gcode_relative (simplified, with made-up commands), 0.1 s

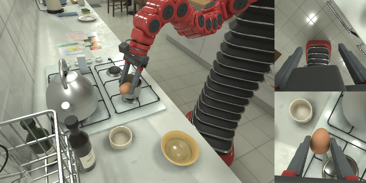R 619 -544 154, 34 -16 -93, -40 -92 1, 41. L 618 -2 299, 0 0 -100, 14 -99 0, 80. Camera 1034 -362 539, -71 -24 -66, -35 94 4

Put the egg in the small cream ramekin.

T1 G91 G1 X20.4 Y6.5 Z-0.6 A-0.4 B-0.6 C1.6 S40.1
T2 G91 G1 X0.0 Y-0.1 Z0.0
